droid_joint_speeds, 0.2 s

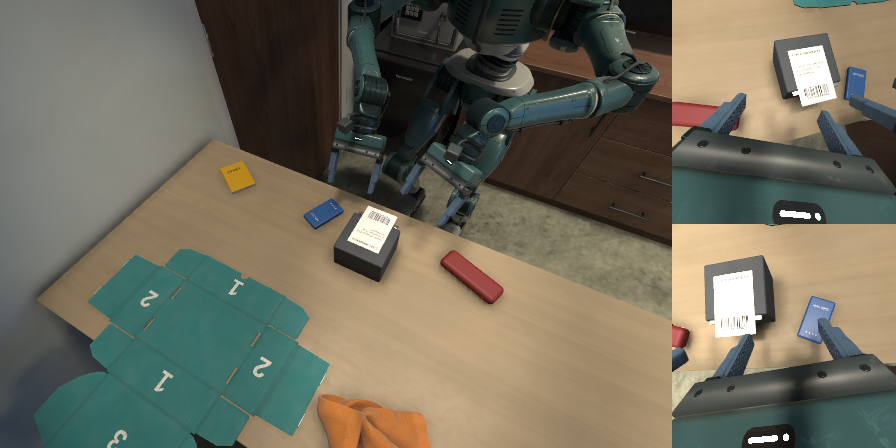R joints 86 6 -91 48 -109 56 31, 709 -24 118, 55 17 -82, 28 -96 -1, 90. L joints 89 30 -92 71 -108 56 31, 685 153 144, 57 -16 -81, -27 -96 0, 100. Torso joints 352. Base. Camera 1177 301 734, -46 -37 -81, -61 79 -1

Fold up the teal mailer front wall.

[0.01, 0.02, 0.00, 0.05, -0.01, 0.00, 0.03, 0.18, 0.01, 0.01, 0.00, 0.03, -0.01, 0.01, 0.02, 0.09, 0.000, 0.109, 0.045, -0.08]
